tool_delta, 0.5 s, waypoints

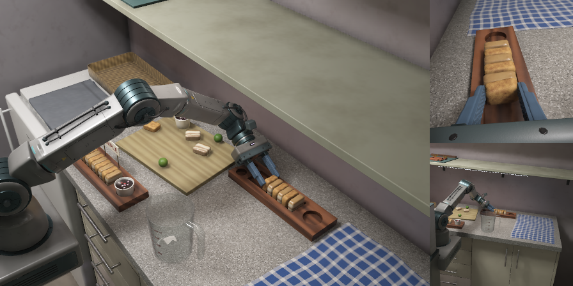R 156 930 1077, 51 49 -71, -81 0 -58, 43. Base. Camera 979, 0 60 80, 100 0 0

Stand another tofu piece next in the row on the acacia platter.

R495500505500500500499 B500500500
